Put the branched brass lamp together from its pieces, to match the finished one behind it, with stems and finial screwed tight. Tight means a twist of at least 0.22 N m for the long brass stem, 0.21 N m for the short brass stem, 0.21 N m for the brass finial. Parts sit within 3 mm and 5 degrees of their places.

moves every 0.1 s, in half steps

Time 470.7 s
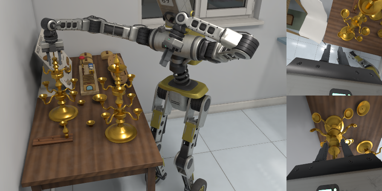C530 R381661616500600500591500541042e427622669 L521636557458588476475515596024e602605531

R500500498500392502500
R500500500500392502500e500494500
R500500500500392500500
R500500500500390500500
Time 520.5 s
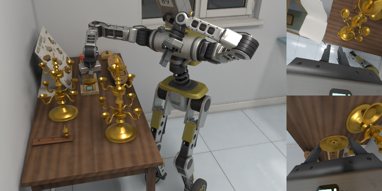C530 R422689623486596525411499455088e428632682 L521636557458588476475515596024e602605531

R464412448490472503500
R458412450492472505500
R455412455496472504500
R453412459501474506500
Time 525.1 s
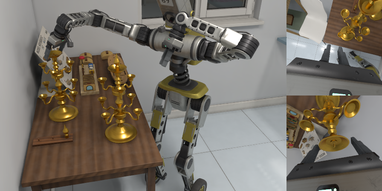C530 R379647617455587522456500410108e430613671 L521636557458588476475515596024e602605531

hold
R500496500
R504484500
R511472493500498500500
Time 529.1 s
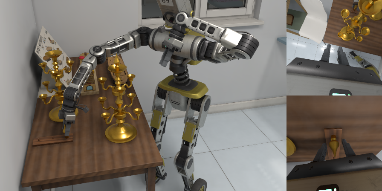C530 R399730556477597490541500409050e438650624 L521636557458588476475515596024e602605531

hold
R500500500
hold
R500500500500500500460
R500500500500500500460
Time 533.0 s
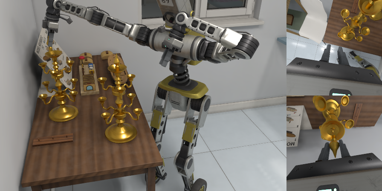C530 R377633615476597489541500409031e431611672 L521636557458588476475515596024e602605531

hold
hold
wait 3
R511504505
R519510508500500498500
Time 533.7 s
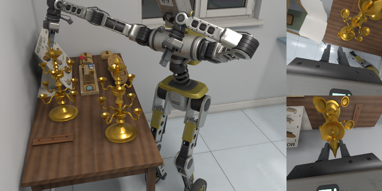C530 R379634615476597490541500409031e431611673 L521636557458588476475515596024e602605531

R515508506
R504504502
hold
R500500500
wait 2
R502500500
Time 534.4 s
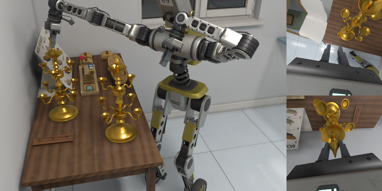C530 R380635616477597489541500409031e431613674 L521636557458588476475515596024e602605531

R502504502
R500514502
R500524500
R500518500
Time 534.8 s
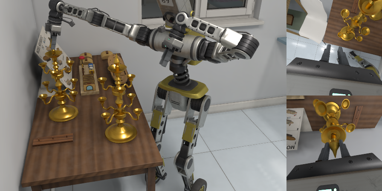C530 R380638616477597489541500409031e431614676 L521636557458588476475515596024e602605531

hold
hold
R500502500500500500519
hold
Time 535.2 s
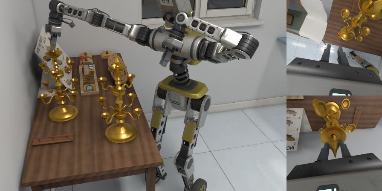C530 R380638616477597489541500409048e430614676 L521636557458588476475515596024e602605531

R500502500
hold
R500500502503500494500
R500500502508500481500
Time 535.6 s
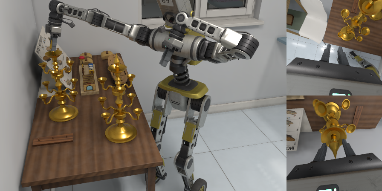C530 R380638616479597490540500409050e430614675 L521636557458588476475515596024e602605531

R502498500513500470500
R502498500515500468500
R502498500512500477500
hold
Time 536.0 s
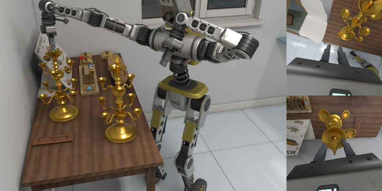C530 R380638616498600498540499409050e431610662 L521636557458588476475515596024e602605531

R502500500502500498500
hold
R500500500
R498500500500524500460
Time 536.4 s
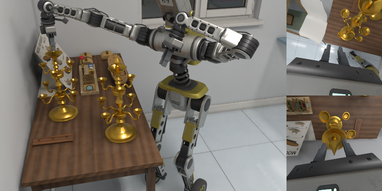C530 R381638616500600500541500409050e431610661 L521636557458588476475515596024e602605531

R498500500500568500460
R500500500500598500462
R500500500500608500500
R500500500500608500500e502494504
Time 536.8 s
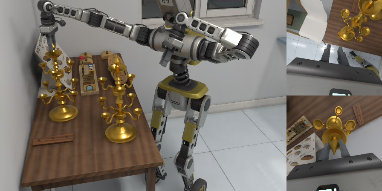C530 R380638616500600500479500402031e431610661 L521636557458588476475515596024e602605531

R500500500500608500500
R500500500500610500500
R500500500500610500500
R500500500500608500500
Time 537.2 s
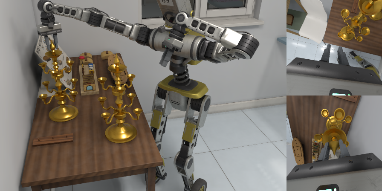C530 R380638616500600500415500447031e431610661 L521636557458588476475515596024e602605531

R500500500500608500500
R500500500500610500500
R500500500500610500500
R500500500500610500500e504492502
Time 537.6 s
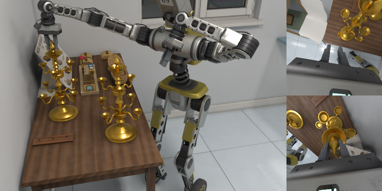C530 R380638616500600500403500525031e431610661 L521636557458588476475515596024e602605531

R500500500500608500500
R500500500500608500500
R500500500500610500500
R500500500500610500500
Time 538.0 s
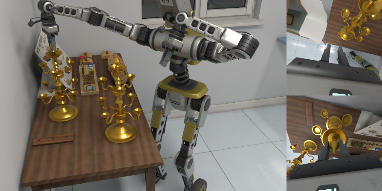C530 R380638616500600500451500587031e431609661 L521636557458588476475515596024e602605531

R500500500500610500500
R500500500500608500500
R498500500500608500500
R498500500500610500500
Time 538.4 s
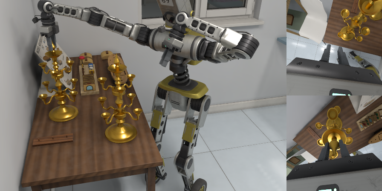C530 R380638616500600500529500596031e431609661 L521636557458588476475515596024e602605531

R500500500500610500500e504492502
R500500500500610500500
R500500500500608500500
R500500500500608500500
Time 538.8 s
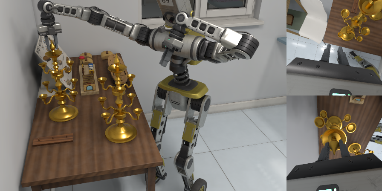C530 R380638616500600500589500545031e432607661 L521636557458588476475515596024e602605531

R500500500500610500500
R500502500500610500500
R500502500500608500500
R500502502500584500500
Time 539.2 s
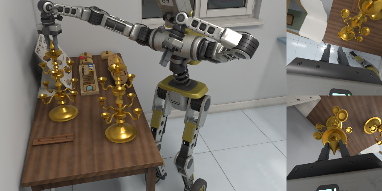C530 R380638616500600500594500466031e432607661 L521636557458588476475515596024e602605531

R500500502500542500500
R500500500500512500500
hold
hold
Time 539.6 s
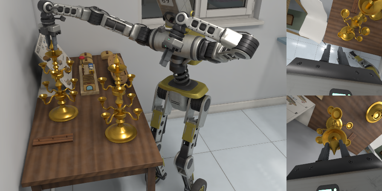C530 R380638616500600500586500449031e432607661 L521636557458588476475515596024e602605531

R500500500500454500510
R500500502500410500500
R500502502500392500500
R500502500500392500500e502498502
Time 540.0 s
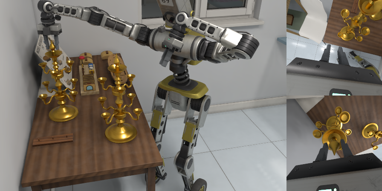C530 R380638617500600500600500499041e432608661 L521636557458588476475515596024e602605531

R500500500500390500500
R500498498500390502500
R500500500500392500500
R500500500500392500500
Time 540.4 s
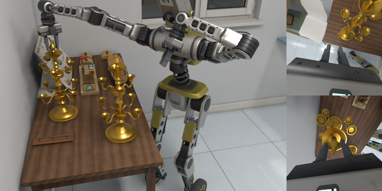C530 R381638616500600500570500572041e432608661 L521636557458588476475515596024e602605531

R498500500500390500500
R500500500500390500500
R500500500500392500500
R500500500500392500500
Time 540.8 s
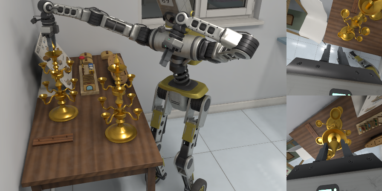C530 R380638616500600500496500600041e431609661 L521636557458588476475515596024e602605531

R500500500500390500500
R500500500500390500500e502496502
R500500500500392500500
R500498500500392500500
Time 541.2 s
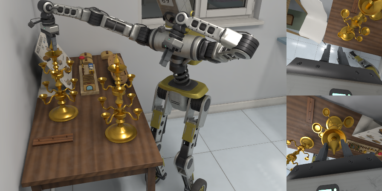C530 R380638616500600500432500573041e431609661 L521636557458588476475515596024e602605531

R500500500500390500500
R500502500498390500500
R500502500500392500500
R500500500500392500500
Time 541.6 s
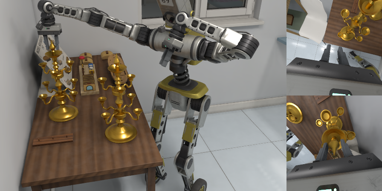C530 R380639617500600500400500491041e431610661 L521636557458588476475515596024e602605531

R500498500500390500500
R500500500500390500500
R500500500500392500500
R500500500500392500500
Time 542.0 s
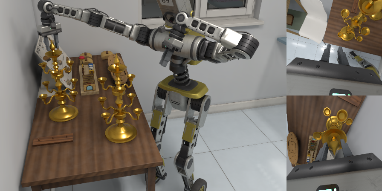C530 R380638616500600500438500422041e431610661 L521636557458588476475515596024e602605531

R500500500500390500500e502496502
R500500500500398500500
R500498500500436500500
R500500500500476500500
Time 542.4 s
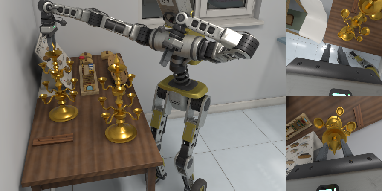C530 R380638616500600500500500400041e431610661 L521636557458588476475515596024e602605531

hold
hold
R500500500500546500460
R500500500500590500500
